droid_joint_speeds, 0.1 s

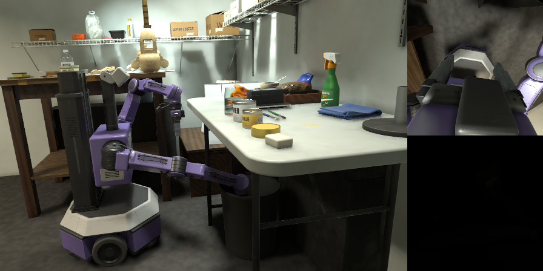R joints 80 10 53 26 96 79 -85, 657 -250 149, -1 -7 -100, 97 -25 0, 94. L joints 160 10 56 95 7 -98 87, 381 0 590, 0 0 -100, 0 -100 0, 94. Torso joints 138. Camera 258 -1555 952, 16 96 -24, 98 -18 -4

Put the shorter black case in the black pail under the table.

[0.00, 0.00, 0.00, 0.00, 0.00, 0.00, 0.00, 0.00, 0.00, 0.00, 0.00, 0.00, 0.00, 0.00, 0.00, 0.00, 0.000]
